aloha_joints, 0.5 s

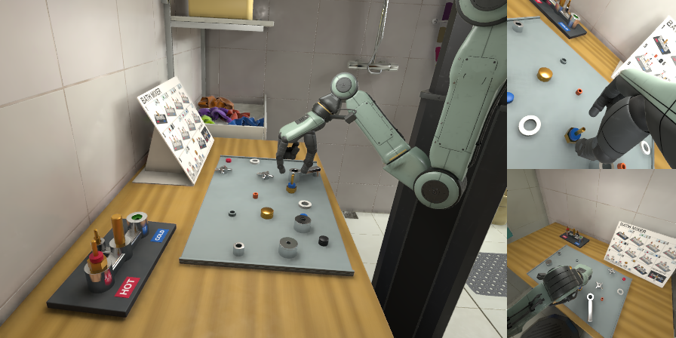R joints 87 -7 137 27 -102 -34, 202 -338 88, 0 0 -100, 76 -65 0, 27, tips 19 24 149, 19 88 150, 8 52 89, -14 48 80. Torso joints 640. Base. Camera 896 143 456, -67 -62 -41, -69 72 5
[1.515, -0.121, 2.394, 0.465, -1.772, -0.601, 0.24, 0.019, 0.024, 0.149, 0.019, 0.088, 0.150, 0.008, 0.052, 0.089, -0.014, 0.048, 0.080, 0.640, 0.000, 0.000, 0.000]

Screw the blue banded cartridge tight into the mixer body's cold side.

[1.515, -0.181, 2.309, 0.455, -1.642, -0.666, 0.10, 0.020, 0.035, 0.149, 0.021, 0.075, 0.150, 0.007, 0.052, 0.089, -0.014, 0.048, 0.080, 0.640, 0.000, 0.000, 0.000]
